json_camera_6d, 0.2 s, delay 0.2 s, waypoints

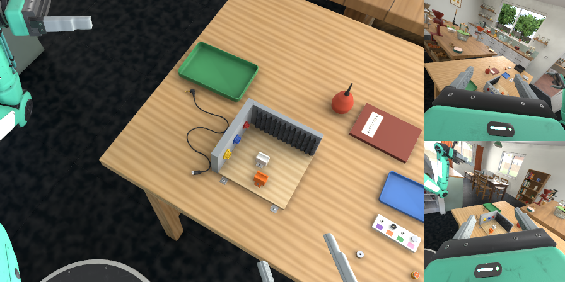R 119 162 548, -25 -80 54, 85 -45 -27, 91. L -220 -239 693, 99 -5 12, 12 76 -64, 96. Camera 883, -2 -46 -89
{"right": {"position": [0.119, 0.162, 0.548], "rotation": [-0.466, -0.389, -0.795, 0.847, -0.455, -0.274], "gripper": 0.091}, "left": {"position": [-0.220, -0.239, 0.693], "rotation": [0.054, -0.648, -0.760, 0.116, 0.760, -0.640], "gripper": 0.096}}

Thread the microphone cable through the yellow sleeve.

{"right": {"position": [0.122, 0.133, 0.623], "rotation": [-0.574, -0.490, -0.656, 0.758, -0.622, -0.199], "gripper": 0.066}, "left": {"position": [-0.181, -0.195, 0.743], "rotation": [0.269, -0.549, -0.791, 0.018, 0.824, -0.566], "gripper": 0.076}}
